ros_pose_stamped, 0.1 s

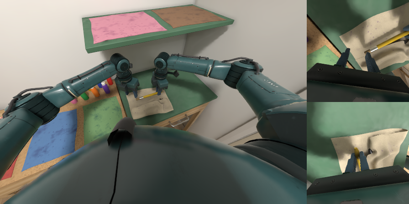R 501 -141 834, -1 5 -100, -99 -14 0, 13. L 502 21 857, 4 -6 -100, -57 -82 2, 47. Base. Head -13 54. Camera 100 -16 1309, 57 -13 -81, -22 -97 0
right_pose: {position: {x: 0.5015, y: -0.1405, z: 0.8341}, orientation: {x: -0.754, y: 0.656, z: 0.019, w: 0.015}}
right_gripper: {position: 0.0130}
left_pose: {position: {x: 0.5016, y: 0.0213, z: 0.8572}, orientation: {x: 0.953, y: -0.300, z: 0.028, w: 0.020}}
left_gripper: {position: 0.0475}
base: {forward: 0.0000, left: 0.0000, turn_left: 0.000}
head: {pan: -0.226, tilt: 0.945}

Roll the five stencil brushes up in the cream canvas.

right_pose: {position: {x: 0.5000, y: -0.1329, z: 0.8299}, orientation: {x: -0.754, y: 0.656, z: 0.019, w: 0.015}}
right_gripper: {position: 0.0085}
left_pose: {position: {x: 0.5029, y: 0.0187, z: 0.8549}, orientation: {x: 0.973, y: -0.229, z: 0.025, w: 0.019}}
